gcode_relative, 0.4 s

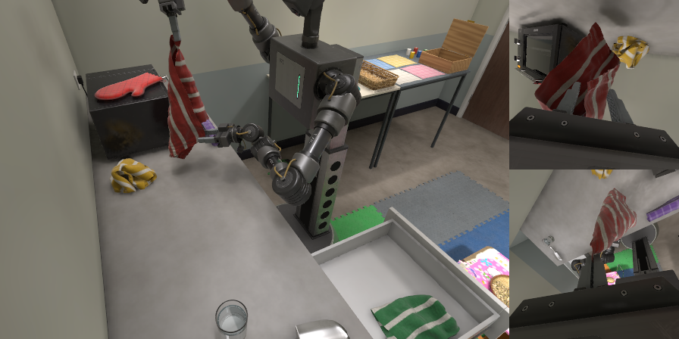R 551 -44 1456, 0 37 -93, -36 -87 -35, 2. L 511 -4 1082, 77 -61 -21, 62 79 0, 50. Camera 766 1015 1739, -33 -70 -63, -90 43 0

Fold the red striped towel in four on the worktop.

T1 G91 G1 X0.0 Y0.0 Z0.0 A0.0 B0.0 C0.0 S0.8
T2 G91 G1 X5.5 Y-3.5 Z-1.4
